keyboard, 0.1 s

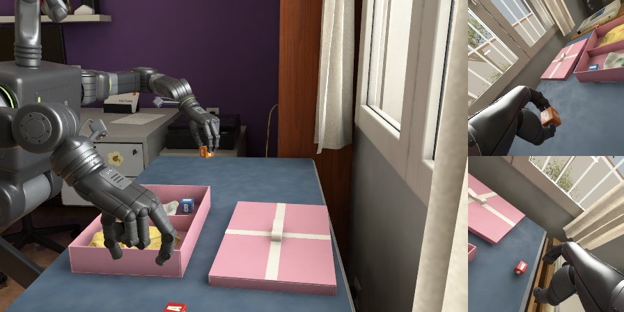R -146 310 570, 5 100 -1, 98 -5 -21, 56, tips 15 12 124, 24 82 125, 6 84 125, -10 40 66, -21 39 60. L -90 342 1282, 18 97 -18, -67 25 69, 28, tips 15 -25 124, 24 -68 125, 7 -68 125, -10 -42 56, -22 -42 51. Base. Camera 469, 0 28 96, 100 1 0

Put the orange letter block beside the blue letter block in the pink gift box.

R> d5 f2 w2 l1 x5 thumb 0 1 0 index 0 -2 0 L> a3 s16 q3 x15
